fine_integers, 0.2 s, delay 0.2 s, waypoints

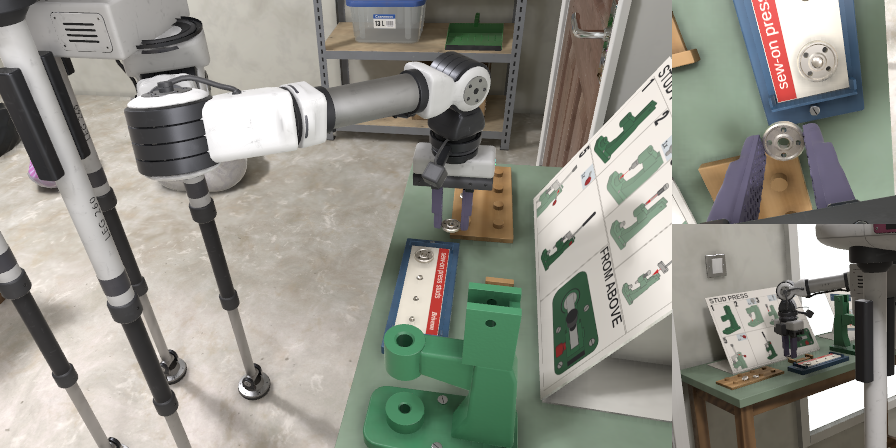R 705 -51 64, 1 1 -100, -100 -5 -1, 29. Camera 776 -756 596, -27 75 -60, 95 29 -8
70527,-5075,6447,-22643,21602,-14,2900

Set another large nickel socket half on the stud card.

67710,-13484,5453,-22677,21713,-15,2600
